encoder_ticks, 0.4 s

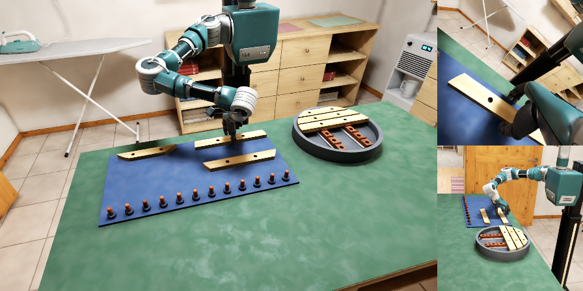R joints 75 48 -89 105 109 -103 -122, 379 -170 32, 0 0 -100, -100 0 0, 48, tips 15 15 125, 23 79 126, 6 77 125, -10 40 66, -21 39 60. Torso joints 656. Base. Camera 1127 -379 586, -78 17 -61, 24 97 -4
2898,2600,1038,3238,3284,874,663,48,15,15,125,23,79,126,6,77,125,-10,40,66,-21,39,60,656,0,0,2048

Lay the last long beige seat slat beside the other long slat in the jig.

2892,2599,1037,3235,3277,878,659,34,15,21,125,23,69,126,6,69,125,-10,40,66,-21,39,60,656,0,0,2048
